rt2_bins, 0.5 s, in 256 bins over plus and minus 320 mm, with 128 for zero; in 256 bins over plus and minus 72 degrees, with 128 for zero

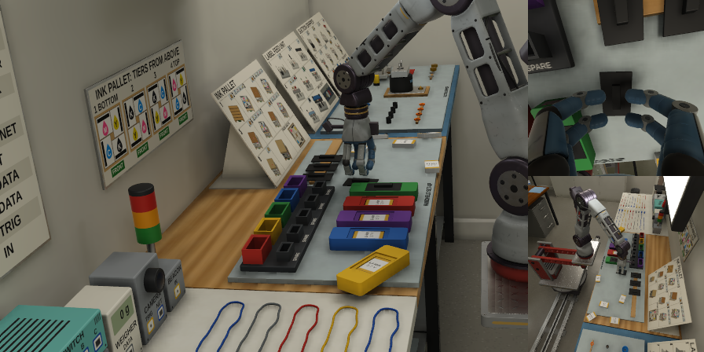R 715 -245 840, 0 0 -100, -12 -99 0, 24, tips 18 -20 131, 18 20 131, -18 20 131, -18 -20 131. Base. Camera 406 1586 1506, 28 -90 -33, -96 -26 -11

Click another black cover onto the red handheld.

0 128 128 121 128 128 128 206 128 128 128 128 128 128 128 128 128 128 128 128 128 128 128
